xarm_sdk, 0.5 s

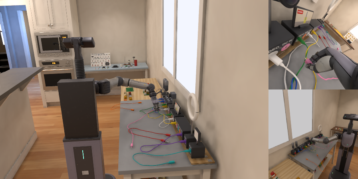R 195 -596 872, 0 -19 -98, -100 0 0, 8, tips 15 30 105, 17 51 106, 3 49 105, -10 43 102. Base. Camera -1510 -333 1582, 96 -4 -29, -5 -100 -4
arm.set_servo_cartesian([195.1, -596.2, 872.5, -179.8, -11.0, -90.0])
arm.set_gripper_position(83)
arm.move_thumb(14.8, 29.6, 105.0)
arm.move_index(16.7, 51.0, 106.2)
arm.move_middle(3.3, 49.3, 105.1)
arm.move_ring(-10.0, 43.1, 101.9)
base.move(0.0, 0.0, 0.0)

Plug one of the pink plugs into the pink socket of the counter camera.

arm.set_servo_cartesian([194.3, -634.5, 859.7, -180.2, -11.4, -81.6])
arm.set_gripper_position(0)
arm.move_thumb(15.3, 52.9, 95.2)
arm.move_index(16.6, 34.9, 100.1)
arm.move_middle(3.6, 43.1, 102.5)
arm.move_ring(-9.7, 41.3, 101.2)
base.move(-0.2, 0.0, 0.0)
